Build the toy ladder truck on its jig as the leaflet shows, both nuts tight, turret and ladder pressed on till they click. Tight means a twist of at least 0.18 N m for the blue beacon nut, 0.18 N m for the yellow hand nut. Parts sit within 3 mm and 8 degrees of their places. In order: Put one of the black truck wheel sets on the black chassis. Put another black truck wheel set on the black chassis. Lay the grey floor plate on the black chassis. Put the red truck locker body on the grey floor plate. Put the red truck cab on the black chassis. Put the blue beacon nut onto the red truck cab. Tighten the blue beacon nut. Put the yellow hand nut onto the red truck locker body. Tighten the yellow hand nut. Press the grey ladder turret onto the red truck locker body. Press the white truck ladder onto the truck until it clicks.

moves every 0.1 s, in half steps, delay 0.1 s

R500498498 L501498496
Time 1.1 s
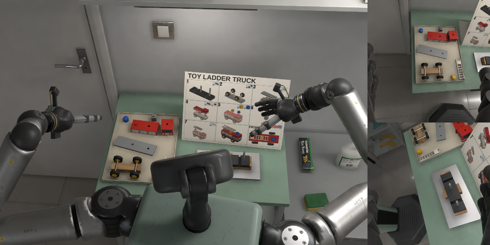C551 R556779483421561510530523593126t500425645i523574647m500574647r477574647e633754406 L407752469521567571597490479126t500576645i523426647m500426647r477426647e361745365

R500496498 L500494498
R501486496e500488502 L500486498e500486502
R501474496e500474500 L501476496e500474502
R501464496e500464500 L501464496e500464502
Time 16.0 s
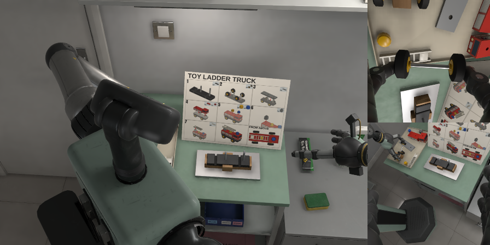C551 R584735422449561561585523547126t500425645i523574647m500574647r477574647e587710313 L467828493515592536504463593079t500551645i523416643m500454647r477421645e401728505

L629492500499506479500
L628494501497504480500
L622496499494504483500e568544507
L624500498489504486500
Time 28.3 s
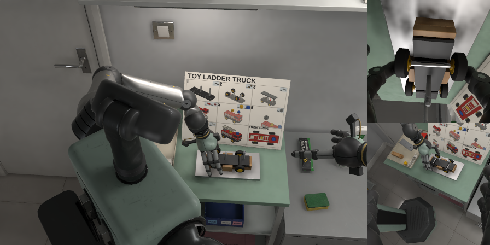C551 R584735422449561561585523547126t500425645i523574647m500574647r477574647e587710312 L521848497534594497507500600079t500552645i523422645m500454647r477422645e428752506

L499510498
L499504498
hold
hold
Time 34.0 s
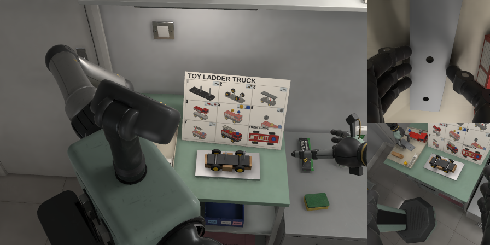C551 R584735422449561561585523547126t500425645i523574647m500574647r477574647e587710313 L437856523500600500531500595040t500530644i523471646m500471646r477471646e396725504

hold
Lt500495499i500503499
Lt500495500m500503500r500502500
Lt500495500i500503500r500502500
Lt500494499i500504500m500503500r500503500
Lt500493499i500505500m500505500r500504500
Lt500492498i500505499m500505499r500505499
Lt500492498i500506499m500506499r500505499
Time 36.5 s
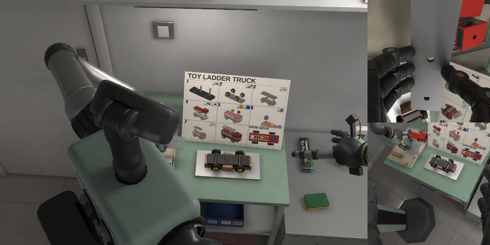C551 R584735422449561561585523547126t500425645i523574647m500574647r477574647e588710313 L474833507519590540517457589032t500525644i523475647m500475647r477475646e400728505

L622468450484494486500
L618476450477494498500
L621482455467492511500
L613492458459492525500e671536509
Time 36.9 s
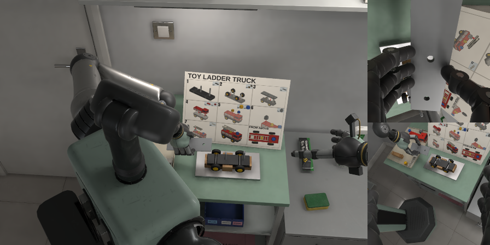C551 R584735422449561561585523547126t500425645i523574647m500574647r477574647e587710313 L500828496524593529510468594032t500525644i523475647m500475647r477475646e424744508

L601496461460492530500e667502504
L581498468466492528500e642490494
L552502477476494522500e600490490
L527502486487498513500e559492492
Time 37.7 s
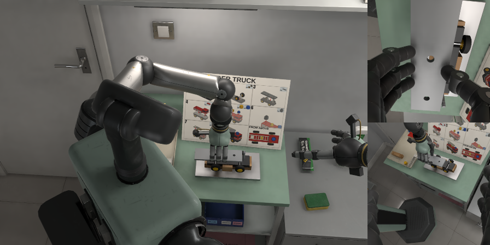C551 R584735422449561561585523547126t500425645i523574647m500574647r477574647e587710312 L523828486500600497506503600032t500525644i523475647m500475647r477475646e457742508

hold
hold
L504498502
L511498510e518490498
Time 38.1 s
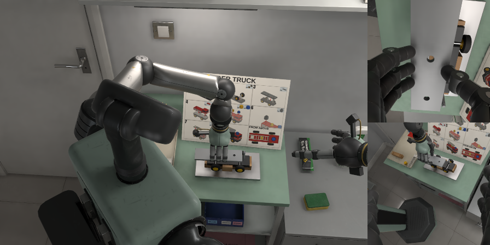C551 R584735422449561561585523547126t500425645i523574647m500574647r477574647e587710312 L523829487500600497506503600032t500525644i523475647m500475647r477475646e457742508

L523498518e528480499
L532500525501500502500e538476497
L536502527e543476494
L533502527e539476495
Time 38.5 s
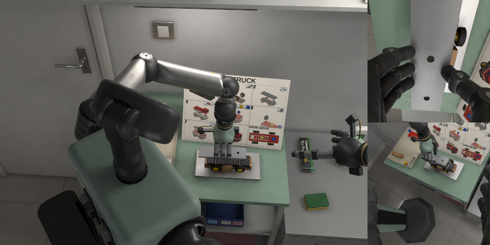C551 R584735422449561561585523547126t500425645i523574647m500574647r477574647e587710312 L529829491500600497507503600032t500525644i523475647m500475647r477475646e464737507

L521506518e527484495
L509510511e518492496
L502510503e514494496
L499510498e512496497
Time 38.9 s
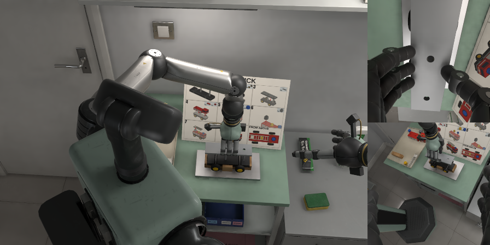C551 R584735422449561561585523547126t500425645i523574647m500574647r477574647e587710312 L534831495500600497507503600032t500525644i523475647m500475647r477475646e467734507

L497508499e511494498
L497506499e511492498
Le508498497
Li500501499r500517495
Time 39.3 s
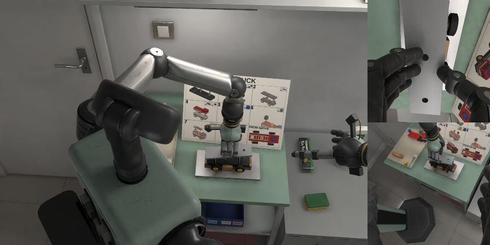C551 R584735422449561561585523547126t500425645i523574647m500574647r477574647e587710312 L534833495500600497507503600015t500518642i523486644m500485644r477469648e468733507

hold
hold
Lt500488495
hold
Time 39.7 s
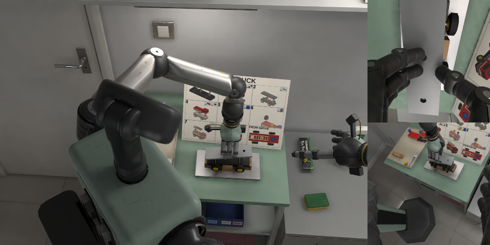C551 R584735422449561561585523547126t500425645i523574647m500574647r477574647e587710312 L534833495500600497507503600014t500517642i523486643m500485644r477468648e468733507

L497498499
hold
L497498499
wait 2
L497492499
L494484499
L488480491e500482504
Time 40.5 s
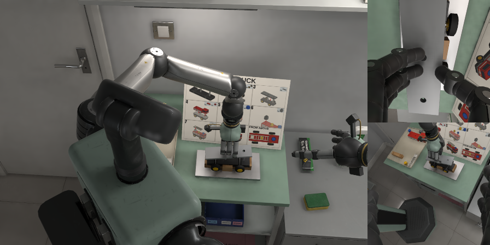C551 R584735422449561561585523547126t500425645i523574647m500574647r477574647e587710312 L534832495500600497507503600014t500517642i523486643m500485644r477468648e467732507

L475482483e495476508
L464486473e480484510
L457492468
L458496470
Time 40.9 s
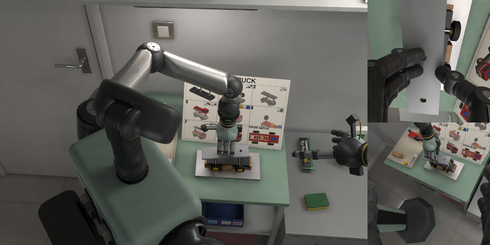C551 R584735422449561561585523547126t500425645i523574647m500574647r477574647e587710312 L528829490500600497507503600014t500517642i523486643m500485644r477468648e463729510

L470498479
L485498488
hold
L499498498
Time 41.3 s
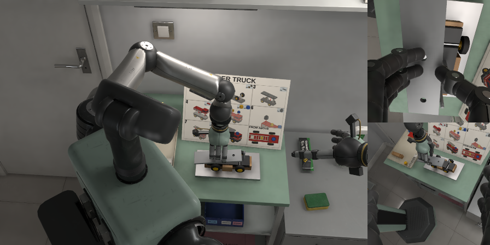C551 R584735422449561561585523547126t500425645i523574647m500574647r477574647e587710312 L523829487500600497507503600014t500517642i523486643m500485644r477468648e460729510

hold
hold
L502498503
L511498510498500501500
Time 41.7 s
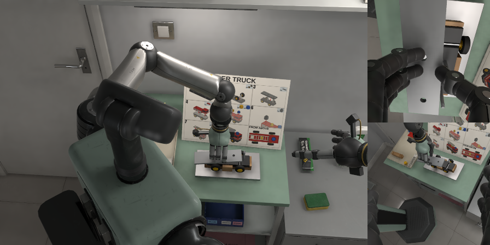C551 R584735422449561561585523547126t500425645i523574647m500574647r477574647e587710312 L523829487500600497507503600014t500517642i523486643m500485644r477468648e460729510

L521500518496504505500
L528500525495506508500e546488488
L532500529494506509500e556478484
L535500530495506508500e558478480
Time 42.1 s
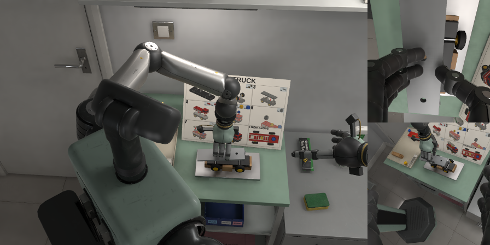C551 R584735422449561561585523547126t500425645i523574647m500574647r477574647e587710312 L528829491495600494509506599014t500517642i523486643m500485644r477468648e468727508

L530502526495504508500e559482477
L523504521496504505500e548490479
L514506515
L504510507
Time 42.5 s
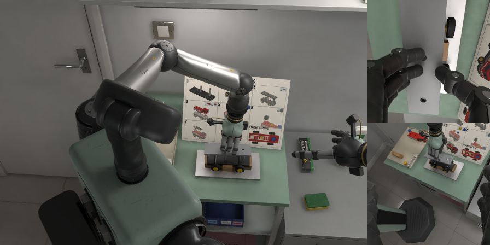C551 R584735422449561561585523547126t500425645i523574647m500574647r477574647e587710312 L535830497491599490513511599014t500517642i523486643m500485644r477468648e477724504

L498512501500500500500
L497510499
L497506499
L499504498
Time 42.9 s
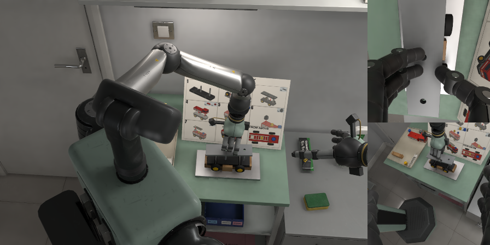C551 R584735422449561561585523547126t500425645i523574647m500574647r477574647e587710312 L535833497491599490513511599013t500517642i523486643m500485644r477468648e478726504

hold
hold
Lt500490497i500505500m500505500r500512498
Lt500493498i500506499m500507499r500508499
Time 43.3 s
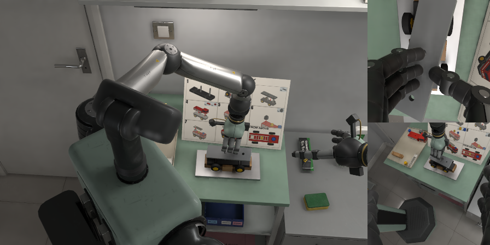C551 R584735422449561561585523547126t500425645i523574647m500574647r477574647e587710312 L535833497491599490513511599003t500507638i523486643m500486644r477485643e478726504

Lt500512508i500495504m500495503r500494504
Lt500511508i500496504m500496503r500495504
Lt500508507i500498503m500500503r500498503
Lt500501503i500503501m500503501r500503501
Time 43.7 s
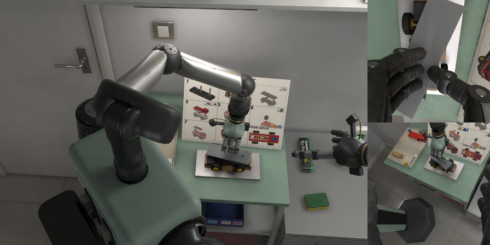C551 R584735422449561561585523547126t500425645i523574647m500574647r477574647e587710312 L535833497491599490513511599010t500512643i523485647m500485646r477484646e478726504

Lt500497501i500505500m500505500r500505500
Lt500495500i500505500m500506500r500505500
Lt500495500i500506500m500505500r500505500
Lt500505500i500497500m500497500r500498500
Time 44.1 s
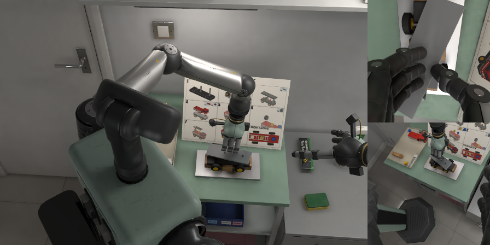C551 R584735422449561561585523547126t500425645i523574647m500574647r477574647e587710312 L535833497491599490513511599002t500510645i523490647m500490647r477488647e478726504

L496498498501502497500t500510500i500492500m500491500r500493500
L496500498502504492500t500514500i500487500m500488500r500488499
L493498497504508488500t500514500i500487500m500487500r500488500
L490498495506510487500t500513500i500487500m500488500r500488500
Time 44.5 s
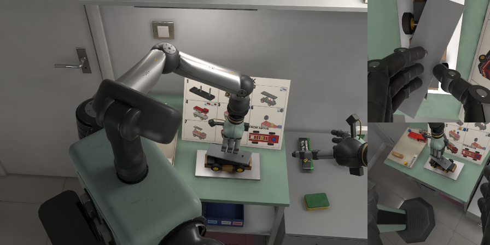C551 R584735422449561561585523547126t500425645i523574647m500574647r477574647e587710312 L535833497495600492517508598022t500520645i523481647m500481647r477480646e474726506

L491496494505510485500t500513500i500488500m500488500r500489500
L491496494504510483500t500513500i500488500m500488500r500488500
L493498493505510485500t500513500i500488500m500488500r500488500
L493498493505510485500t500513500i500488500m500488500r500488500
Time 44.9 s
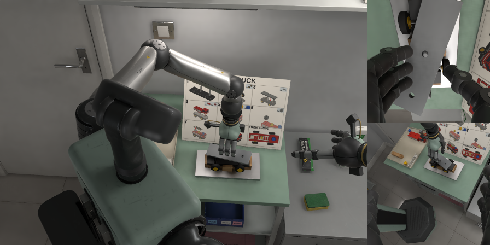C551 R584735422449561561585523547126t500425645i523574647m500574647r477574647e587710312 L534833496505600496524503597046t500533645i523469647m500469647r477468647e466725509

L491498494507510484500
L491498494507510484500
L491498494507510484500
L491498494508510486500
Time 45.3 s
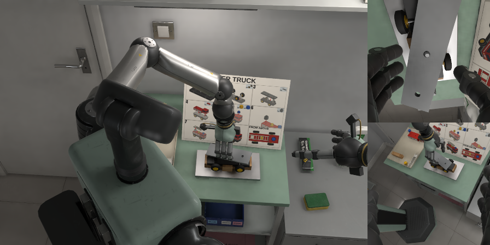C551 R584735422449561561585523547126t500425645i523574647m500574647r477574647e587710312 L533833495516599500531495595066t500543645i523459647m500459647r477459647e458725511

L491498494508510486500
L493498493508510486500
L493498493508510486500
L492498495506508487500
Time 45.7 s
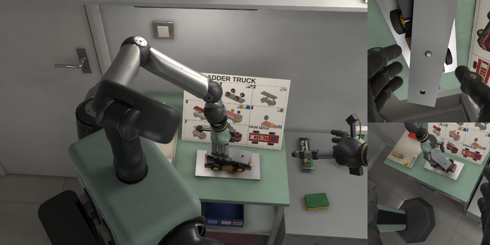C551 R584735422449561561585523547126t500425645i523574647m500574647r477574647e587710312 L532832494526596504537486592067t500543645i523459647m500459647r477458647e452726513

L493498497504506491500
hold
hold
hold
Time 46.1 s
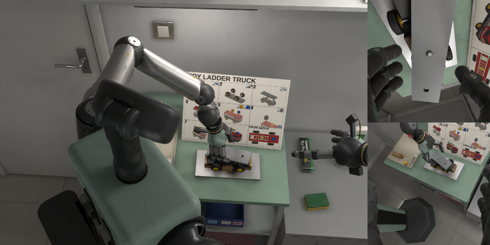C551 R584735422449561561585523547126t500425645i523574647m500574647r477574647e587710312 L531832493532595506539481590067t500543645i523459647m500459647r477458647e449726513

hold
L499502498502500499500t500499500i500501500m500501500r500501500
L501506497t500498500
L503514498503498498500t500492499i500504499m500504499r500504499
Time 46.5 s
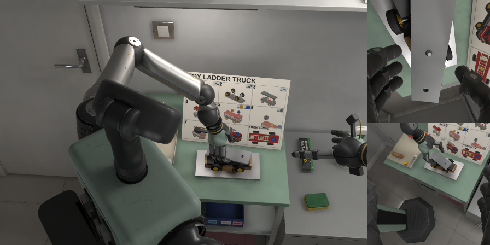C551 R584735422449561561585523547126t500425645i523574647m500574647r477574647e587710312 L531833493532595506539481590066t500543645i523459647m500459647r477458647e449727513

L504520500t500499500i500500499m500500499r500501500
L504522500503498498500t500494499i500504500m500504500r500504500
L504518500505498497500t500502500i500499500m500499500r500500501
L502514499
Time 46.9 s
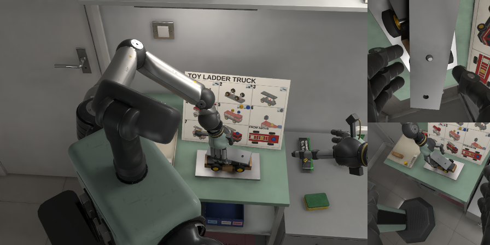C551 R584735422449561561585523547126t500425645i523574647m500574647r477574647e587710312 L533837493533594509538478590060t500539645i523461646m500461646r477461646e451729512

L502508499i500499500m500499500r500499500
hold
L499500498
hold
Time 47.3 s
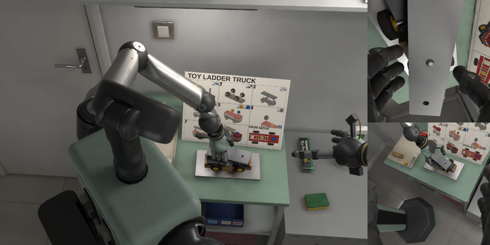C551 R584735422449561561585523547126t500425645i523574647m500574647r477574647e587710312 L533839494533594510537477590062t500541645i523461646m500461646r477461647e451730512

hold
Lt500496500i500503500m500503500r500504500
Lt500495500i500505500m500505500r500505500
Lr500505500
Lt500495500i500505500m500505500r500505500
Lt500495500i500505500m500505500r500505500
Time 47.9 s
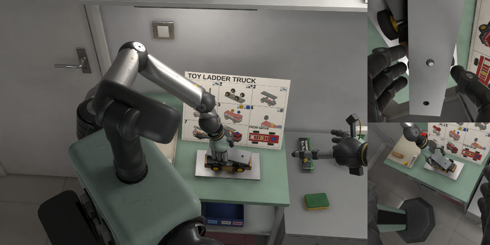C551 R584735422449561561585523547126t500425645i523574647m500574647r477574647e587710312 L533839493533594510537477590053t500537645i523465646m500465646r477466647e452730512

Lt500495500i500505500m500505500r500505500
Lt500500501i500505500m500505500r500505500
Lt500498500i500501500m500501500r500501500
Lt500491498i500503499m500503499r500503499
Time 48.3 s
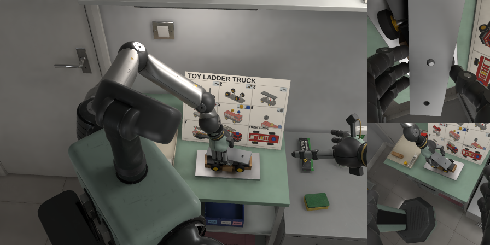C551 R584735422449561561585523547126t500425645i523574647m500574647r477574647e587710312 L533839493533594510537477590049t500536645i523469647m500469647r477469647e452730512

Lt500484496i500505499m500505499r500506499
Lt500483496i500507499m500507499r500507499
L497496499t500484496i500508499m500508499r500509498
L497490499
